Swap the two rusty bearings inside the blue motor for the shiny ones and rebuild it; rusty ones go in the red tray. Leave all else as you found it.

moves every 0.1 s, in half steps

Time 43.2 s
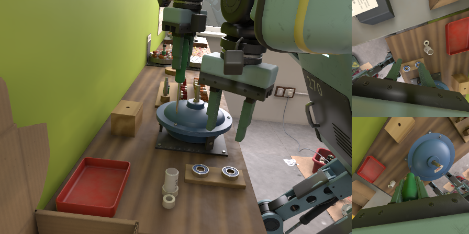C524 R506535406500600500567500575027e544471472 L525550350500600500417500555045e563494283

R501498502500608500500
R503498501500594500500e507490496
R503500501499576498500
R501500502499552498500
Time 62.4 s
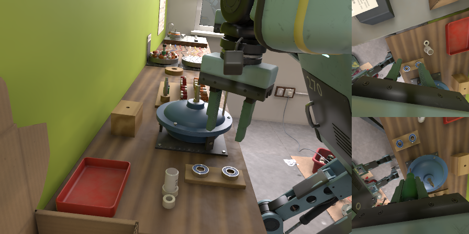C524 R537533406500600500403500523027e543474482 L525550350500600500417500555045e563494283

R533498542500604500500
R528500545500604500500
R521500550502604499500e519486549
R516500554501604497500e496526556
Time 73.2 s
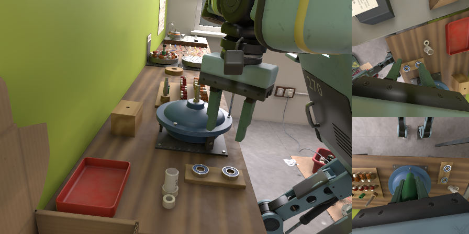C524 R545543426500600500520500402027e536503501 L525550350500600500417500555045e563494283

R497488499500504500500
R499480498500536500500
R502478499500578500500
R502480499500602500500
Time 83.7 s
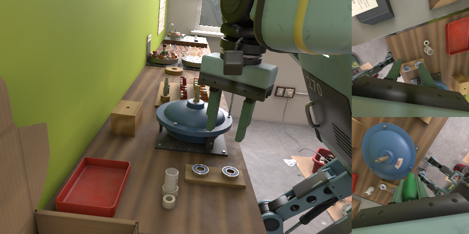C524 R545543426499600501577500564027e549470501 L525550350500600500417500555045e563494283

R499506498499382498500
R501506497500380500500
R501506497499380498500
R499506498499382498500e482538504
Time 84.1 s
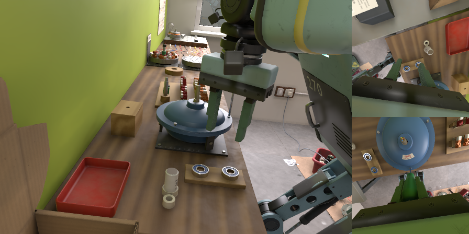C524 R545542425499600501490499599027e544480502 L525550350500600500417500555045e563494283

R500506500499382498500
R502506499499382498500
R502506499499380498500e485534501
R502506499499382498500
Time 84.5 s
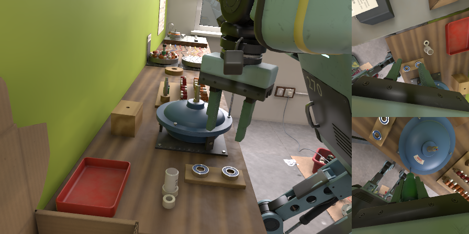C524 R545542425499600500418499557027e541487502 L525550350500600500417500555045e563494283

R503506501499386498500e490528501
R503506501499390498500e492522503
R501506502499388498500
R501506502500384500500e491528499
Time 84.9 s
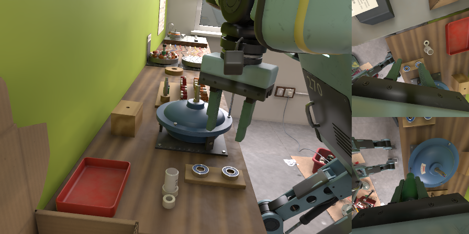C524 R545542425500600500402500478027e539492502 L525550350500600500417500555045e563494283

R501506502500382500500
R501506502500382500500
R499506503500382500500e491534497
R499506503500382500500
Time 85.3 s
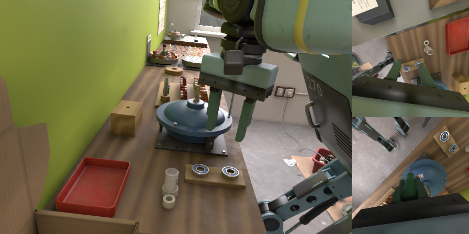C524 R545542425500600500444500417027e537498501 L525550350500600500417500555045e563494283

R496506501500380500500e492528496
R496506501500382500500
R496506501500420500500
R498506501499466503500
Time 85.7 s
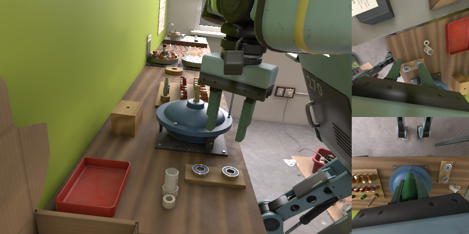C524 R545542426501600500519500402027e536503500 L525550350500600500417500555045e563494283

hold
hold
R497496499
R497486499500508500500
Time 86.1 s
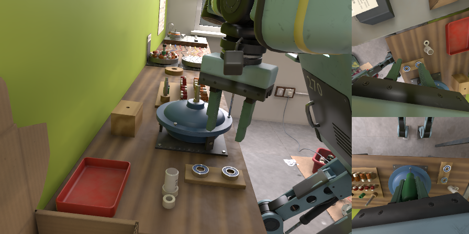C524 R545542425500600500520500402027e536503500 L525550350500600500417500555045e563494283

R499478498500546500500
R504478499500586500500e509460503
R504480499500604500500e513454506
R502482499500608500500
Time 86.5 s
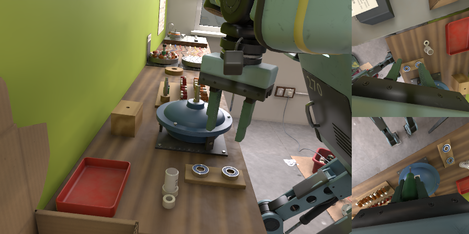C524 R546537425500600500459500409027e537496501 L525550350500600500417500555045e563494283

R502482499500610500500
R502482499500610500500
R499490498500610500500e516458503
R497496499502608499500e516460503
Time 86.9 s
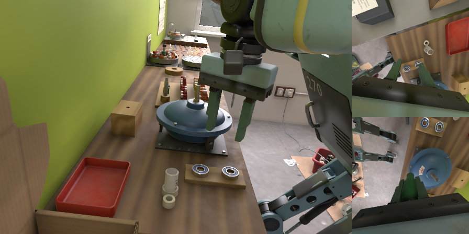C524 R546535425500600500406500467027e540488502 L525550350500600500417500555045e563494283

R497498499499608498500
R498500501500610500500
R498500501500610500500e518464502
R498500501500608500500
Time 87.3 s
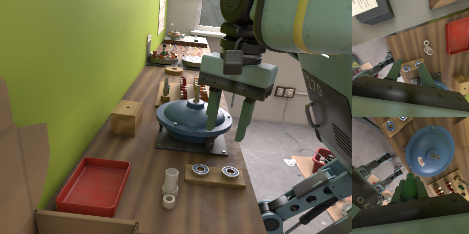C524 R545535425500600500407500536027e544481502 L525550350500600500417500555045e563494283

R496498501500608500500
R497500503502610499500e521462499
R499500503502610499500
R501498502500608500500
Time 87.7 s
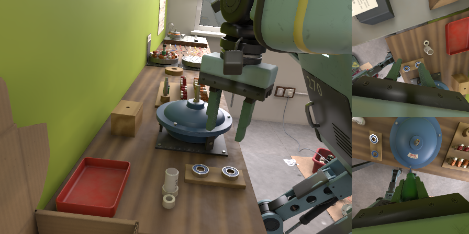C524 R545535425500600500462500592027e548473502 L525550350500600500417500555045e563494283

R501500502500610500500
R499500503500610500500e528460495
R501500502500608500500
R501498502500608500500
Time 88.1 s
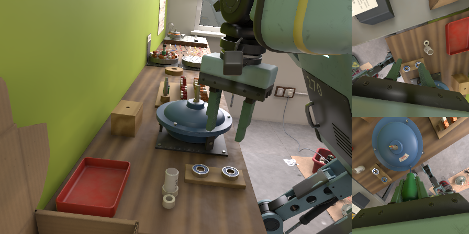C524 R545535426500600500550500587027e553465501 L525550350500600500417500555045e563494283

R501498502500608500500
R501498502499608498500
R503500501499594498500e513484496
R503500501502578499500e494506502
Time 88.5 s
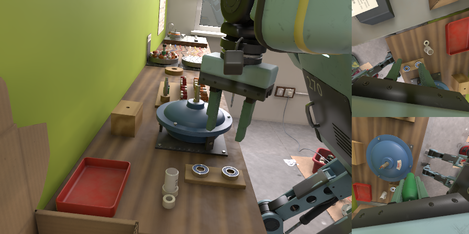C524 R545535426500600500593500537027e558459499 L525550350500600500417500555045e563494283

R501500502502552499500
R498500501500530500500
hold
R502498499500504500500
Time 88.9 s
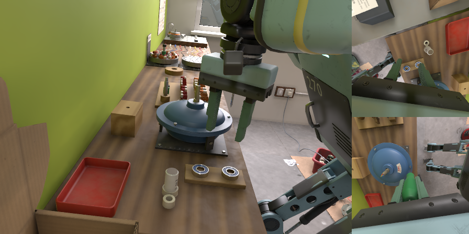C524 R545535426500600500599500512027e558459499 L525550350500600500417500555045e563494283

hold
R500500500
R500504500
R500526500
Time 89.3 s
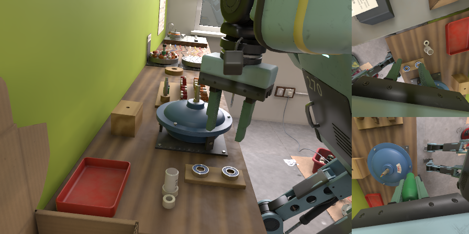C524 R545535426500600500599500511027e558459499 L525550350500600500417500555045e563494283

R500544500
R500540500
R500524500500498500500
R500510500498494501500
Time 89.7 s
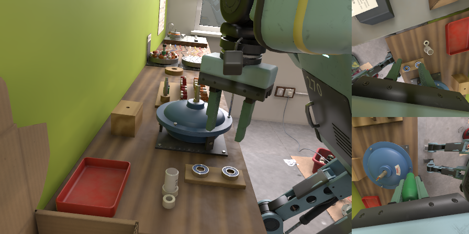C524 R545542426500600500599500512027e555461498 L525550350500600500417500555045e563494283

R500506500500482500500
R500506500500444500500
R499506498499406498500e458560520
R497506499499388498500
